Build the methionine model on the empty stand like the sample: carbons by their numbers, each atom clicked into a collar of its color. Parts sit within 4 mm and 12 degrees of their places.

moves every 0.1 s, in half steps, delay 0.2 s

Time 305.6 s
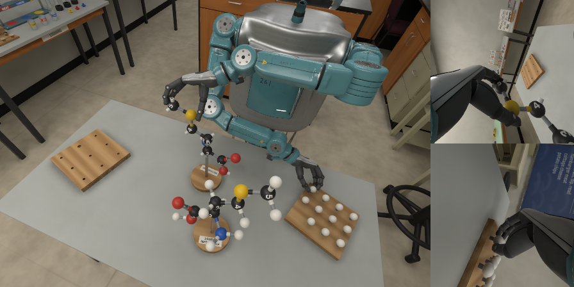C550 R605679354526556421595500531019t515529624i523563625m506564625e507640416 L485606377460579454589521459090t515506624i524402626m506401625e594570365

hold
hold
hold
hold
hold
hold
hold
Lt500495501
hold
hold
hold
Lt500494501
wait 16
L498500499507502497500
L499500497513502495500
L498500499511502495500
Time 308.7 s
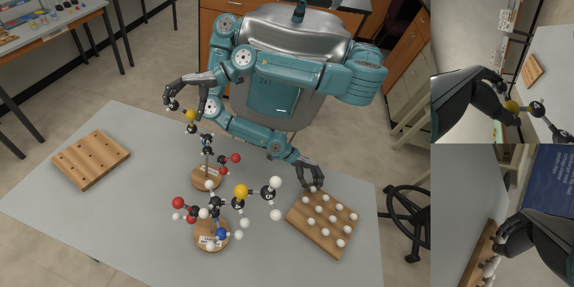C550 R605679354526556421595500531019t515529624i523563625m506564625e507640416 L485606377460579454589521459090t515506624i524402626m506401625e594570365

L498500499
hold
L500500500
hold
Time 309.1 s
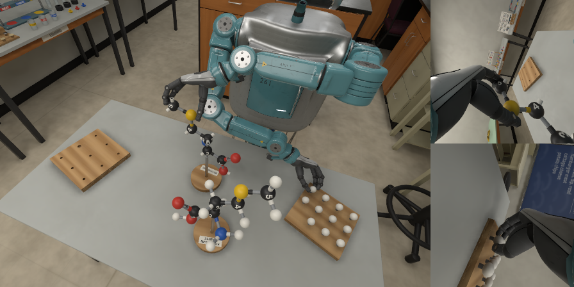C550 R605679354526556421595500531019t515529624i523563625m506564625e507640416 L485606377462583459589521460090t515506624i524402626m506401625e593570365

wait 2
Lt500483503i499508502m500509501
Lt501465501i499517502m500517500
Lt502449496i498525502m500525498
Lt502449495
Li498525501m500526498
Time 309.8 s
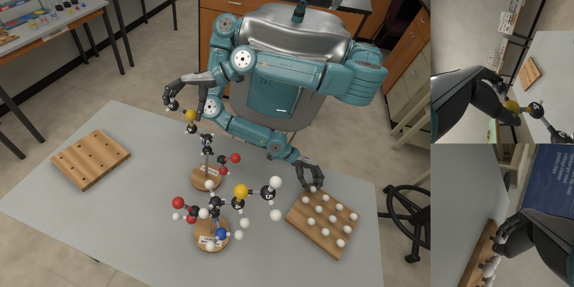C550 R605679354526556421595500531019t515529624i523563625m506564625e507640416 L485606377462583459589521460087t515504625i524403626m506402626e594570365

Lm501526497
hold
hold
hold
Li497525500
Lt503450494
Li496524501
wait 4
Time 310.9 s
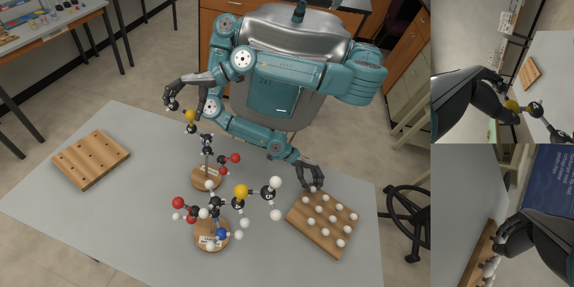C550 R605679354526556421595500531019t515529624i523563625m506564625e507640416 L485606377462583459589521460084t515502625i524404626m505403625e594570365

hold
hold
Lt503451495
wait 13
Li496525501
hold
hold
hold
hold
hold
hold
Lm502526498
hold
hold
hold
hold
hold
hold
hold
hold
hold
hold
Lt502451495
hold
Lt502460498i497520501m501521499
Lt500485501i499507501m501508500
Lt500501500i500499500m500499500
Lt500501500
Lt500501500i500498500m500498500
Li500498500m500498500
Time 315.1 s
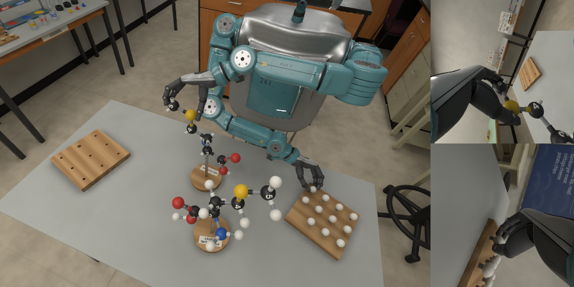C550 R605679354526556421595500531019t515529624i523563625m506564625e507640416 L485606377462583459589521460087t515505625i524403626m506402626e594570365

Lt500503499i500495499m500494500
Lt500505499i500495499m501494500
Lt500506499i500495499
Lt500503499
Lm500499500
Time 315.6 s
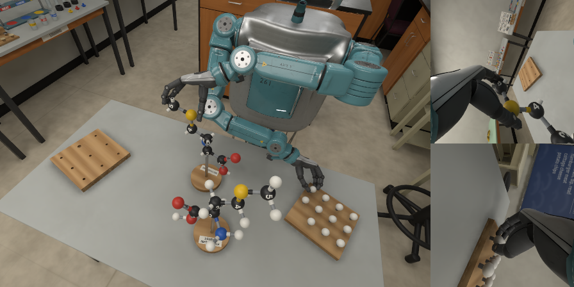C550 R605679354526556421595500531019t515529624i523563625m506564625e507640416 L485606377462583459589521460096t515510624i524397625m506395626e594570365

hold
Li499499500
hold
hold
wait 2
